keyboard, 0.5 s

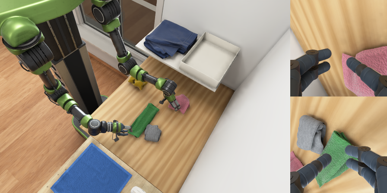R -51 1153 426, 60 79 9, -78 61 -12, 21, tips 0 -20 146, 12 18 146, -12 19 146. L 269 1136 605, 46 83 -32, -38 51 77, 24, tips 0 21 145, 12 -20 146, -12 -20 147. Base. Camera 1241, 4 85 52, 100 -5 0

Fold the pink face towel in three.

R> x1 L> d21 r1 s1 i10 e18
